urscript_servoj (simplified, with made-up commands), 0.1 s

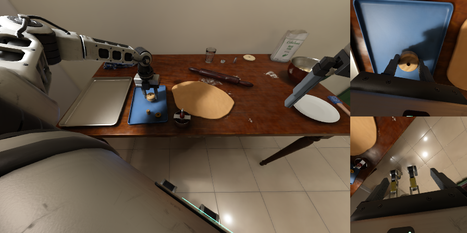R joints 116 41 -92 109 -66 98 -110, 378 -141 1054, 0 0 -100, 0 -100 0, 110. L joints 96 63 -118 88 -86 67 -132, 452 393 795, 0 0 -100, 43 -91 0, 48. Torso joints 356. Head 30 52. Camera 105 38 1223, 53 31 -78, 51 -86 0
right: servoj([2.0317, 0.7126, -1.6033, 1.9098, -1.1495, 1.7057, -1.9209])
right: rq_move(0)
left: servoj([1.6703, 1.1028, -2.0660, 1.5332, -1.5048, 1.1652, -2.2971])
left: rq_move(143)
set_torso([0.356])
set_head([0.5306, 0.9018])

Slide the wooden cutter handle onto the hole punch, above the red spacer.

left: servoj([1.7180, 1.1084, -2.0479, 1.6209, -1.5180, 1.2223, -2.2611])
left: rq_move(166)
set_head([0.5281, 0.9017])
